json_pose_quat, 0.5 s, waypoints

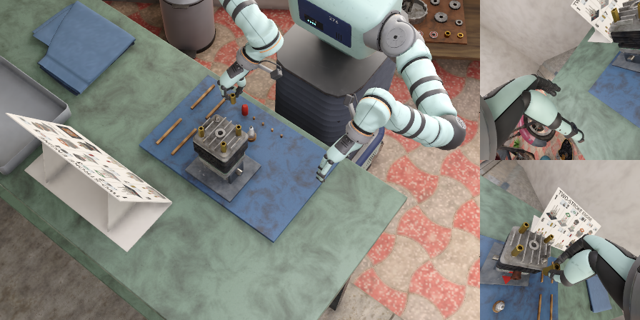R 535 -18 295, -1 0 -100, 87 -50 -1, 4, tips 13 27 104, 13 49 105, 5 38 53. L 540 307 286, 0 0 -100, -98 18 0, 81, tips 13 7 104, 17 -86 105, 3 -86 105. Base. Camera 1276 623 1719, -37 -31 -87, -62 79 -2
{"right": {"position": [0.535, -0.018, 0.295], "rotation": [0.003, -0.865, -0.501, 0.006], "gripper": 0.004, "thumb": [0.013, 0.027, 0.104], "index": [0.013, 0.049, 0.105], "middle": [0.005, 0.038, 0.053]}, "left": {"position": [0.540, 0.307, 0.286], "rotation": [0.001, 0.640, -0.768, 0.000], "gripper": 0.081, "thumb": [0.013, 0.007, 0.104], "index": [0.017, -0.086, 0.105], "middle": [0.003, -0.086, 0.105]}, "base": [0.000, 0.000, 0.000]}

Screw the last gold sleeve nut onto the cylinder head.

{"right": {"position": [0.576, -0.042, 0.271], "rotation": [0.000, -0.865, -0.501, 0.002], "gripper": 0.000, "thumb": [0.014, 0.038, 0.100], "index": [0.016, 0.037, 0.101]}, "left": {"position": [0.539, 0.307, 0.286], "gripper": 0.080, "thumb": [0.013, 0.008, 0.104]}}
